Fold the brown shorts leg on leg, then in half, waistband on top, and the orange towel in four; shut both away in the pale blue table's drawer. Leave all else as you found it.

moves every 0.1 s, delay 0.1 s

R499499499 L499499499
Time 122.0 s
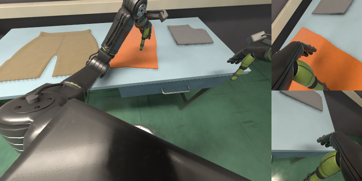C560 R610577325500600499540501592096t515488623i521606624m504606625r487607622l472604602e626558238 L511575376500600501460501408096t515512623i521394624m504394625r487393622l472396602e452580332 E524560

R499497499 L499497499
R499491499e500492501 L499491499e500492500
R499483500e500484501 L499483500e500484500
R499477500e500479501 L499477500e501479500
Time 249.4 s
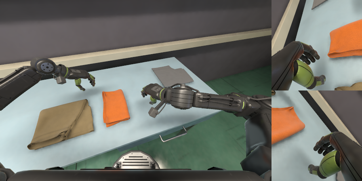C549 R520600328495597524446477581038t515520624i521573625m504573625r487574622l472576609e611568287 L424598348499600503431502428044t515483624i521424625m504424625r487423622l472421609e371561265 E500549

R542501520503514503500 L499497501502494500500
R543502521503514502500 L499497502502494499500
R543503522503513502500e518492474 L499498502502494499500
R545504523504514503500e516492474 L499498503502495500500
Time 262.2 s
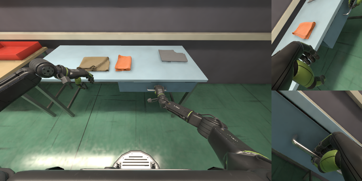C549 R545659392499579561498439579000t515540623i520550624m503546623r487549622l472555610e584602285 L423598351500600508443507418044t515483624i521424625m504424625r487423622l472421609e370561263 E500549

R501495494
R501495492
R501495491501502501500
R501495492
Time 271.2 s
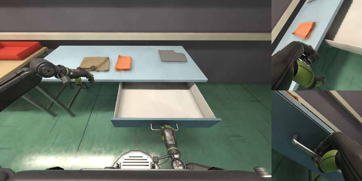C549 R544658303500578562499438578000t515541623i520550624m503546623r487549621l472556611e611603235 L423598352500600508443507418044t515483624i521424625m504424625r487423622l472421609e370561264 E500549

R499500490
R499500490
R499500490
R499500490
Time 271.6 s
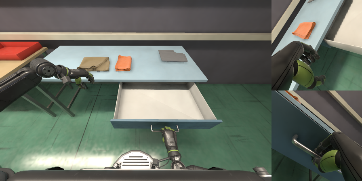C549 R544658300500578562499438578000t515541622i520550624m503546623r487549621l472556611e612603234 L423598352500600509443507418044t515483624i521424625m504424625r487423622l472421609e370561264 E500549

R499500490
R499500490
R499500490499501502500
R499500491
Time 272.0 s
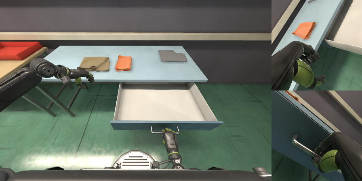C549 R544658298499578562499438578000t515541623i520550624m503546623r487549621l472556611e612603232 L423598352500600509443507418044t515483624i521424625m504424625r487423622l472421609e370561264 E500549

R499500493
hold
hold
R500499499500500500500
hold
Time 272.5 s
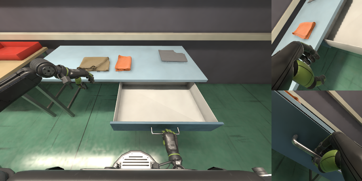C549 R544658297499578562499438578000t514541622i520550624m503546623r487549621l472557611e612602232 L423598352500600509443507418044t515483624i521424625m504424625r487423622l472421609e370561264 E500549

R500499499
hold
Rt505534482l501495498
Rt502517493i500491496m501497498r500498499l501497499
Rt500499500i500501500m500501500r500501500l500501500
Rt500498500i500502500m500502500r500503500l500503500
Rt500496500i500504500m499504500r500505500l501503500
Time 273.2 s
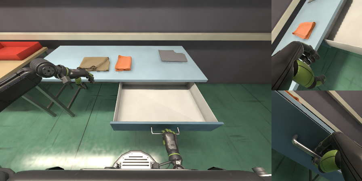C549 R544658297499578562499438578000t514539623i520551624m503546623r487550621l472557610e612602232 L423598352500600509443507418044t515483624i521424625m504424625r487423622l472421609e370561264 E500549

Rt500488500i500513500m498514500r500514500l501512499
Rt501482501i500518501m499520501r500515501l501514499
Rt501489501i501514501m501517502r500510500l500510499
Rt500496501m501510502r501506500l500505499
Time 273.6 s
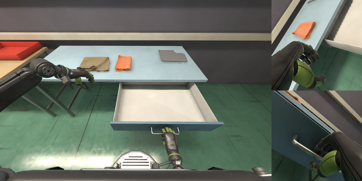C549 R544658297499578562499438578024t515525624i520566625m501563624r487565622l473570610e612602232 L423598352500600509443507418044t515483624i521424625m504424625r487423622l472421609e371561264 E500549

Rm502504501r500504500l500501500
hold
Rr500502500
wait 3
Rm501501500
R500500500
R500500500500501501500
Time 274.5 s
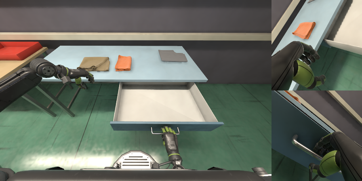C549 R544658297499578562500438578030t515524624i521569625m504569625r487570622l473572609e612602232 L423598352500600509443507418044t515483624i521424625m504424625r487423622l472421609e371561264 E500549

hold
hold
R500497496499499499500m499502501
R500494492
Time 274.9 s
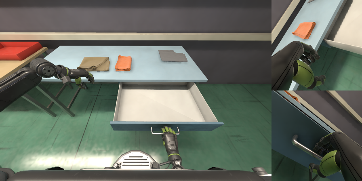C549 R544658296499579562500438579030t515524624i521569625m505570625r487570622l473572609e612602232 L423598352500600509443507418044t515483624i521424625m504424625r487423622l472421609e371561264 E500549

R500490490m499500500
R501486490499500499500
R501483491497500499500
R501483494496500500500
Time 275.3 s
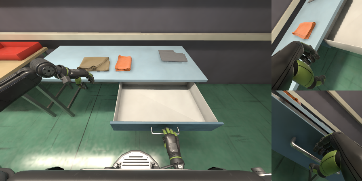C549 R544652292500580560499440580030t515524624i521569625m504570625r487570622l473572609e614600230 L423598352500600509443507418044t515483624i521424625m504424625r487423622l472421609e371561264 E500549

R501486496496500500500
R500490498497500500500
R500494499498500500500
hold
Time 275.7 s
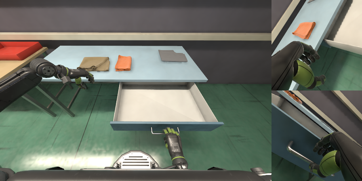C549 R544648291500583556499444583030t515524624i521569625m504570625r487570622l473572609e616597230 L423598352500600509443507418044t515483624i521424625m504424625r487423622l472421609e371561264 E500549

hold
hold
B500502500
B500507500
B499515500
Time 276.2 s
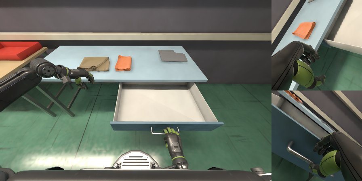C549 R544648291500583556499444583030t515524624i521569625m504570625r487570622l473572609e616597230 L423598352499600509443507418044t515483624i521424625m504424625r487423622l472421609e370561264 E500549

B499523500
B499530500
B499536500
B499543500
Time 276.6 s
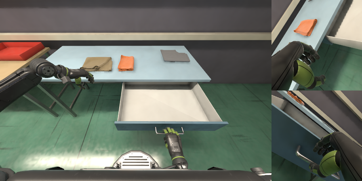C549 R543648291500583556499444583030t515524624i521569625m504570625r487570622l473572609e615597230 L422598352499600509443507418044t515483624i521424625m504424625r487423622l472421609e370561264 E500549

B498549500
B498553500
B498556501
B498560501
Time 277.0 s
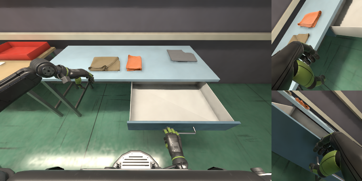C549 R544648291500583556499444583030t515524624i521569625m504570625r487570622l473572609e613597230 L423598352499600509443507418044t515483624i521424625m504424625r487423622l472421609e367561264 E500549

B498563500
B498563500
B498563500
B498562500
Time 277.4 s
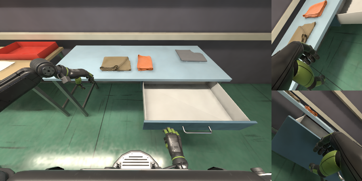C549 R544648291500583556499444583030t515524624i521569625m504570625r487570622l473572609e613597230 L423598352500600509443507418044t515483624i521424625m504424625r487423622l472421609e367561264 E500549

B498561500
B498559500
B498555500
B498550501
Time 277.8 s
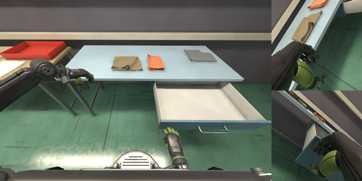C549 R544648291500583556499444583030t515524624i521569625m504570625r487570622l473572609e613597230 L423598352500600509443507418044t515483624i521424625m504424625r487423622l472421609e368561264 E500549

B498544501
B499538500
B499533500
B499525500
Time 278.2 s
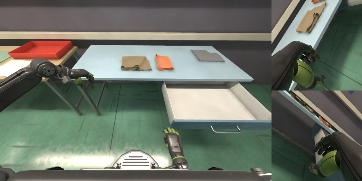C549 R545648291500583556499444583030t515524624i521569625m504570625r487570622l473572609e615597230 L423598352500600509443507418044t515483624i521424625m504424625r487423622l472421609e370561265 E500549

B499518500
B500510500
hold
hold
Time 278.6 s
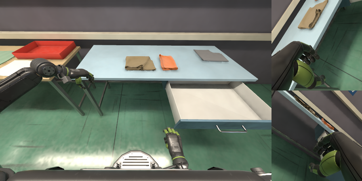C549 R545648291500583556499444583030t515524624i521569625m504570625r487570622l473572609e617597230 L424598352500600509443507418044t515483624i521424625m504424625r487423622l472421609e372561265 E500549

hold
hold
hold
R497498511498500500500t500490500i500510500m500509500r500510500l500509500 Lt500505500i500495500m500495500r500495500l500495500
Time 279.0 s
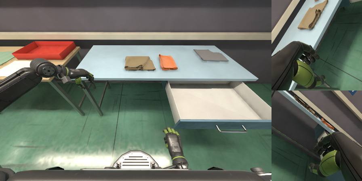C549 R544648291500583556499444583030t515524624i521569625m504570625r487570622l473572609e616597230 L423598352499600509443507418044t515483624i521424625m504424625r487423622l472421609e370561264 E500549

R495497524496500500500t500488500i500512500m500511500r500512500l500512500 L500500500500501500500
R490494536494500500500l500509500 L501500502
R485491544492500500500 L500500502499501500500
R482488544491500500500e484516534 L499500502499501500500
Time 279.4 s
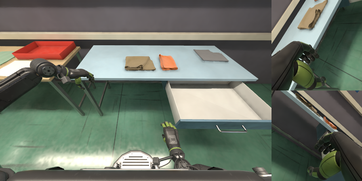C549 R542647301500586551499449586051t514514624i521580625m504580625r487581622l473583610e614600235 L423598352500600509442507419053t515487624i521419625m504419625r487419622l472417609e371561265 E500549

R480485541492500500500e481515537 L499500502499502500500
R477482537492500501500e476516537 L499500502
R476480532492501501500e472515537 L499500502499501500500
R473477529492502500500e466514540 L500500503499502499500
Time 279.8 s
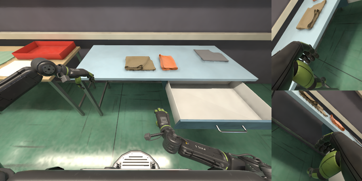C549 R532642318500592539500461592054t515512624i521581625m504581625r487582622l473583610e605608250 L422599353500600507440506420053t515487624i521419625m504419625r487419622l472417609e371562265 E500549

R470475527492503500500e459513542 L500499505
R466473525493504501500e452511542 L500499506499502499500
R464473522493505502500e448506541 L500499506499502499500
R462473519493506502500 L501499506499502499500
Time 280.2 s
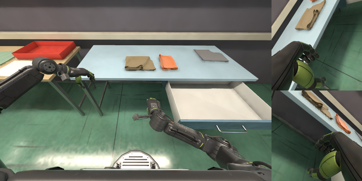C549 R519631331501596527504473596054t515512624i521581625m504581625r487582622l473583610e587613268 L422599355501600505438505422053t515487624i521419625m504419625r487419622l472417609e373563268 E500549

R461474515494506502500 L502500505499502499500
R462477511495505502500 L502500504499502499500
R462478509495505502500 L502500503499502499500
R461479506495505502500e451486521 L502500502499501499500
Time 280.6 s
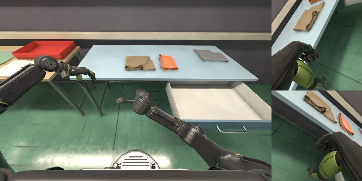C549 R502621337500598518513483598054t515512624i521581625m504581625r487582622l473583610e563612283 L422600358503600503436505423053t515487624i521419625m504419625r487419622l472417609e375564271 E500549

R460479504495505503500e456479523 L502501501498501499500
R458479502496506503500e462470526 L503501501498502499500
R458479501496506503500e466465526 L503501502498502499500
R461481498497505503500e475458528 L502501501498501499500
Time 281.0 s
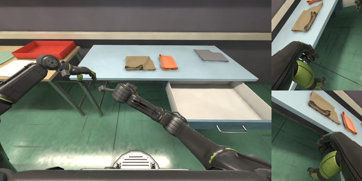C549 R483612340497599510522491597054t515512624i521581625m504581625r487582622l473583610e544603293 L423600359505600501434504425053t515487624i521419625m504419625r487419622l472417609e376564273 E500549

R466484496497504503500e481455527 L501502500498501499500
R471485496497504503500e480462518 L502501500498501499500
R475488495498504503500e478474508 L502500500498501499500
R480490495499503502500e482481504 L501500500
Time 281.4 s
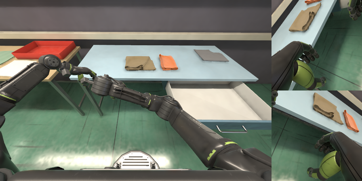C549 R467605339494600505530497595054t515512624i521581625m504581625r487582622l473583610e533586303 L424602359507600497433503426053t515487624i521419625m504419625r487419622l472417609e377565275 E500549

R491495497 L501499499499501500500
hold
R502499499
hold
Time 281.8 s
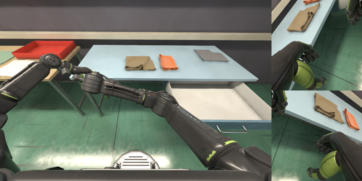C549 R462603338493600505532498595054t515512624i521581625m504581625r487582622l473583610e529581304 L424602359508600495432502427053t515487624i521419625m504419625r487419622l472417609e378565276 E500549

hold
hold
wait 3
B502501497
B507503491
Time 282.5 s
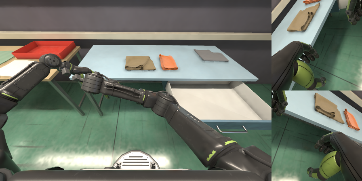C549 R462603338493600505532498595054t515512624i521581625m504581625r487582622l473583610e529581304 L424602360508600495432502427053t515487624i521419625m504419625r487419622l472417609e378565276 E500549

R501499500 L501499500 B514506484
B521508477
L501500502500500500500 B526511469
L501500502 B531513463
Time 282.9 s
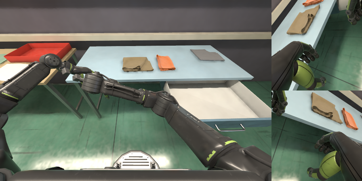C549 R461603338493600505532498595054t515512624i521581625m504581625r487582622l473583610e529581306 L423602360508600495432502427053t515487624i521419625m504419625r487419622l472417609e378565280 E500549

B537514457
B542516451
B546518446
B550519442
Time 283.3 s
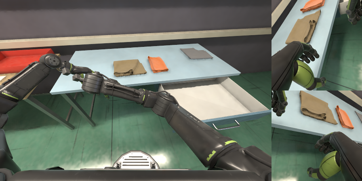C549 R462603338493600505532498595054t515512624i521581625m504581625r487582622l473583610e529581307 L424602360508600496432502427053t515487624i521419625m504419625r487419622l472417609e378565282 E500549

B553520438
B556521434
B558521432
B560521430
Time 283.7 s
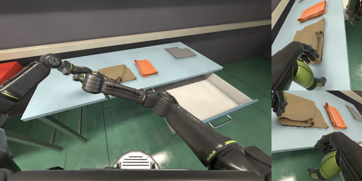C549 R462603338493600505532498595054t515512624i521581625m504581625r487582622l473583610e530581307 L424602360508600495432502427053t515487624i521419625m504419625r487419622l472417609e379565283 E500549

B561522429
R502499499 B561522429
B561522429
B558521432
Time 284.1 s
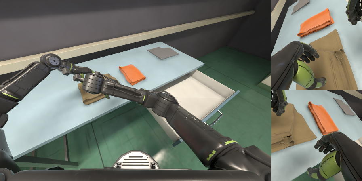C549 R462603338493600505532498595054t515512624i521581625m504581625r487582622l473583610e530581304 L424602360508600495432502427053t515487624i521419625m504419625r487419622l472417609e379565276 E500549

B556521434
B554520436
B550519441
B547518445
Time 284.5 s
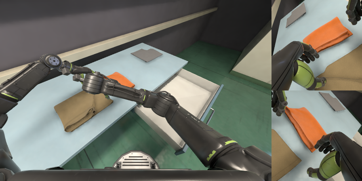C549 R462603337493600504532498595054t515512624i521581625m504581625r487582622l473583610e530581306 L424602359508600495432502427053t515487624i521419625m504419625r487419622l472417609e378565281 E500549

B543517449
B538515456
B533513462
B527511468
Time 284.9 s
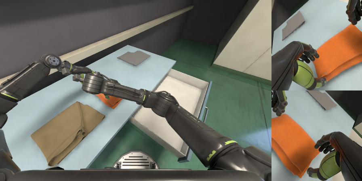C549 R462603337493600504532498595054t515512624i521581625m504581625r487582622l473583610e530581304 L424602359508600495432502427053t515487624i521419625m504419625r487419622l472417609e378565278 E500549

B521509474
B516506481
B510504489
hold
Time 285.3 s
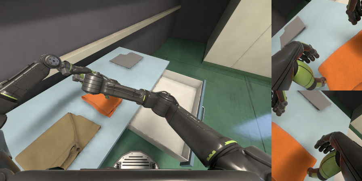C549 R462603337493600504532498595054t515512624i521581625m504581625r487582622l473583610e529581303 L424602359508600495432502427053t515487624i521419625m504419625r487419622l472417609e378565275 E500549

hold
hold
hold
hold
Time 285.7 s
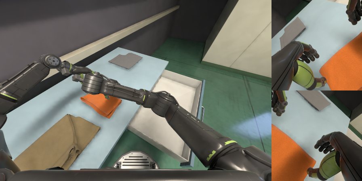C549 R462603337493600505532498595054t515512624i521581625m504581625r487582622l473583610e529581304 L424601360508600496432502427053t515487624i521419625m504419625r487419622l472417609e378565276 E500549

hold
hold
hold
R501499499t500502500i500499500m500499500r500499500l500501500 L502499499t500498500i500501500m500501500r500501500
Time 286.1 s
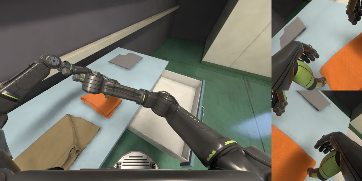C549 R462603338493600504532498595054t515512624i521581625m504581625r487582622l473583610e529581304 L424602360508600495432502427053t515487624i521419625m504419625r487419622l472417609e378565276 E500549

R503503502499500501500t501505500i500498500r500498500l500498500 L504503501m500502500l500502500
R505509505t501509500i500496500m501498500e507499503 L506508504499500501500
R507515508498501501500t501500500i500499500m500499500e511497505 L508514506497500502500m500501500r500501500l500501500
R508519510497501502500t500497500e512498505 L510518508497500502500i500501500
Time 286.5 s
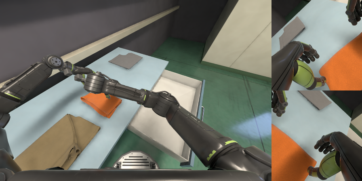C549 R463606339492600503532500595046t515518624i521578625m504579625r487580622l473582610e532581305 L425605361507600494432500427050t515486624i521420625m504421625r487419622l472418609e380567279 E500549

R507520508497500502500e512498504 L509521507497500502500
R506521506497500502500e511497504 L508521505498500502500
R504522504497500502500e509498503 L506521503498500502500
R504522503497500502500e507499502 L505521502498500502500
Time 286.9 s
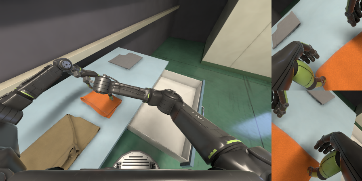C549 R465616343489599498533505594050t515514624i521579625m504579625r487580622l473581610e537580307 L428614364504599490432495427050t515486624i521421625m504421625r487420622l472418609e384570283 E500549

R503517501e505498502 L504517501498500501500
R502512500499500501500e503499501 L502512500499500501500
R501505500 L502505499
R501501499 L501500499
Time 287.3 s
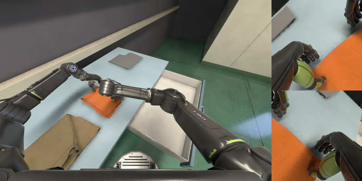C549 R466623343488599496533508594050t515514624i521579625m504579625r487580622l473581610e539580307 L429621365502599487432492427050t515486624i521421625m504421625r487420622l472418609e386572284 E500549

L501499499
hold
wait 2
L501499499
R500500499 L501501498
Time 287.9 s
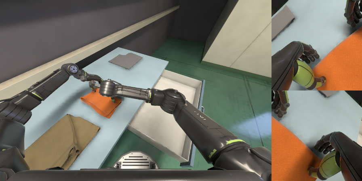C549 R466623344487599496533508594050t515514624i521579625m504579625r487580622l473581610e539580307 L429622365502599487432492427050t515486624i521421625m504421625r487420622l472418609e386572284 E500549

R500501499 L501502498
R501501499 L501502498
R501500499 L501503499
R501501499 L501503499
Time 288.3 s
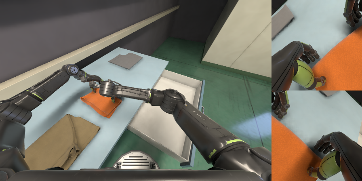C549 R465624344487599496533508594050t515514624i521579625m504579625r487580622l473581610e539580307 L429623365502599487432492427050t515485624i521421625m504421625r487420622l472418609e386573284 E500549

L501502498
R501500498 L501502498
R500501498 L501502498
L501502499t501501500
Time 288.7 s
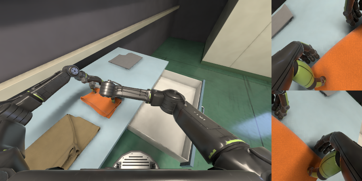C549 R465625343487599496533508594050t515514624i521579625m504579625r487580622l473581610e539581307 L429625365502599487432492427049t514485624i521421625m504421625r487420622l472418609e386573284 E500549

R501500499 L501502499
R501501499
L500502498t501501501
R500501499
